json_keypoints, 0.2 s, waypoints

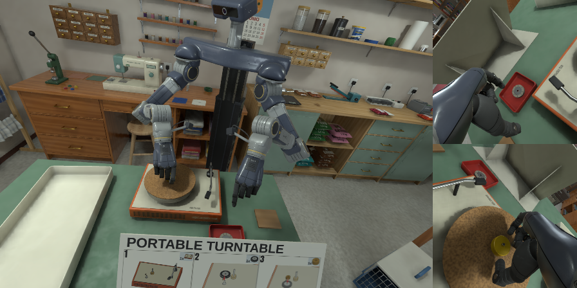R 536 -26 97, 0 0 -100, 76 65 0, 32, tips 16 14 109, 16 79 109, 6 44 74, -10 41 64, -22 39 58. L 541 238 152, 0 0 -100, -100 0 0, 51, tips 15 -2 125, 15 -92 126, 6 -44 74, -10 -40 66, -22 -39 59. Base. Camera 1001 256 634, -80 -21 -56, -35 93 14
{"right": {"points": [536.2, -26.0, 217.4, 516.5, -43.0, 97.4, 556.4, -8.9, 97.5], "thumb": [15.8, 14.0, 108.6], "index": [15.6, 79.4, 108.8], "middle": [6.4, 43.7, 73.9], "ring": [-9.8, 40.8, 64.1], "little": [-21.6, 39.4, 58.4]}, "left": {"points": [541.2, 238.3, 271.7, 506.1, 238.5, 151.6, 576.9, 238.3, 151.7], "thumb": [15.1, -2.1, 124.6], "index": [15.3, -91.9, 125.7], "middle": [6.4, -43.7, 74.0], "ring": [-9.7, -40.3, 66.0], "little": [-21.6, -38.7, 59.5]}, "base": [0.0, 0.0, 0.000]}

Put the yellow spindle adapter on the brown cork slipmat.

{"right": {"points": [531.6, -43.4, 238.8, 511.2, -59.8, 118.8, 552.4, -27.0, 118.8], "thumb": [15.8, 13.9, 108.7], "index": [15.9, 79.3, 108.9], "middle": [6.4, 43.8, 74.2], "ring": [-9.8, 40.8, 65.6], "little": [-21.4, 39.4, 58.5]}, "left": {"points": [541.1, 238.4, 271.7, 506.0, 238.7, 151.6, 576.7, 238.5, 151.8], "thumb": [15.1, -2.1, 124.7], "index": [15.1, -92.1, 125.9], "middle": [6.6, -43.5, 74.0], "ring": [-9.7, -40.3, 66.1], "little": [-21.4, -38.7, 59.5]}}
